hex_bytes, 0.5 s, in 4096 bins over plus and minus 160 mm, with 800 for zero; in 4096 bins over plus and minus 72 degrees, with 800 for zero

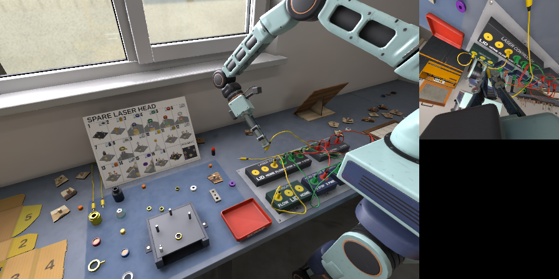R 179 438 607, 48 65 -59, 36 47 81, 10. Base. Camera 587, -2 57 82, 100 4 0

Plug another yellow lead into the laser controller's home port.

A0A973A2D7CE72FB74FFF800800800
